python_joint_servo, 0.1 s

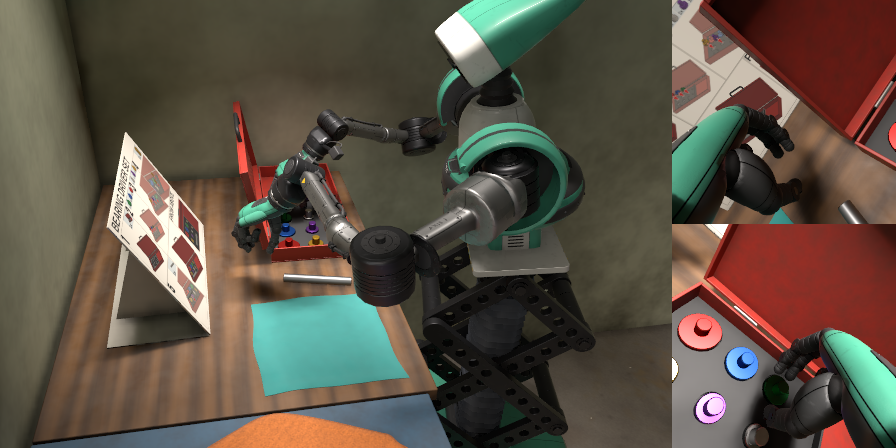R joints 35 45 -32 124 39 -80 28, 484 -147 66, 0 0 -100, 94 34 0, 36, tips 15 21 125, 24 72 126, 6 72 125, -10 40 66, -21 40 59. L joints 85 48 -83 116 49 -71 61, 520 95 94, 0 0 -100, -98 19 0, 31, tips 14 -24 124, 24 -69 125, 6 -70 125, -10 -40 66, -21 -39 60. Torso joints 219. Base. Camera 291 1181 810, 5 -86 -51, -100 -8 3
right.servo_j([0.612, 0.790, -0.563, 2.160, 0.683, -1.392, 0.483])
right.gripper.move(0.036)
right.move_thumb(0.015, 0.021, 0.125)
right.move_index(0.024, 0.072, 0.126)
right.move_middle(0.006, 0.072, 0.125)
right.move_ring(-0.010, 0.040, 0.066)
right.move_little(-0.021, 0.040, 0.059)
left.servo_j([1.489, 0.843, -1.450, 2.025, 0.850, -1.246, 1.065])
left.gripper.move(0.031)
left.move_thumb(0.014, -0.024, 0.124)
left.move_index(0.024, -0.069, 0.125)
left.move_middle(0.006, -0.070, 0.125)
left.move_ring(-0.010, -0.040, 0.066)
left.move_little(-0.021, -0.039, 0.060)
torso.move(0.219)
base.move(0.000, 0.000, 0.000)

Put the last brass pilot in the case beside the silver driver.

right.servo_j([0.611, 0.791, -0.562, 2.161, 0.683, -1.392, 0.483])
right.move_ring(-0.010, 0.040, 0.065)
left.servo_j([1.489, 0.828, -1.439, 1.963, 0.851, -1.250, 1.068])
left.move_thumb(0.014, -0.025, 0.124)
left.move_middle(0.006, -0.069, 0.125)
left.move_ring(-0.010, -0.041, 0.066)
